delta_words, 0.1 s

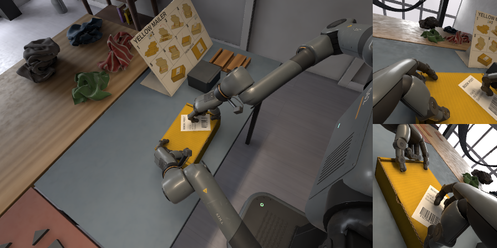R 2 710 483, -4 100 0, -100 -4 2, 28, tips 17 16 108, 27 76 109, 6 44 75, -13 40 67. L -107 713 368, 34 67 66, 91 -5 -41, 44, tips 19 -6 124, 27 -88 125, 6 -43 72, -13 -40 64. Base. Camera 794, -8 83 55, 100 10 0

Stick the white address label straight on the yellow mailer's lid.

R down 8 tipleft 1 open 1t500500500i500501500m500500500r500500500 L right 1 down 5 tipnear 1 open 2t497502500i500500501m500500501r500500501 B500500500
